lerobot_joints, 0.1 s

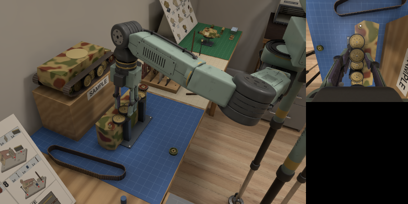R joints -72 106 82 99 -102 -96 -107, 700 199 140, 3 9 -100, 98 -19 1, 43. Torso joints 617. Base. Camera 470 790 667, 17 -76 -63, -97 -26 4
{"j1.pos": -72.4, "j2.pos": 106.3, "j3.pos": 81.8, "j4.pos": 98.6, "j5.pos": -102.4, "j6.pos": -96.4, "j7.pos": -107.0, "grip.pos": 36, "t1.pos": 617.3, "forward.pos": 0.0, "left.pos": 0.0, "turn_left.pos": 0.0}

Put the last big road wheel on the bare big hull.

{"j1.pos": -72.3, "j2.pos": 105.5, "j3.pos": 82.7, "j4.pos": 98.9, "j5.pos": -101.7, "j6.pos": -95.9, "j7.pos": -107.1, "grip.pos": 29, "t1.pos": 616.6, "forward.pos": -0.3, "left.pos": -0.1, "turn_left.pos": 0.0}
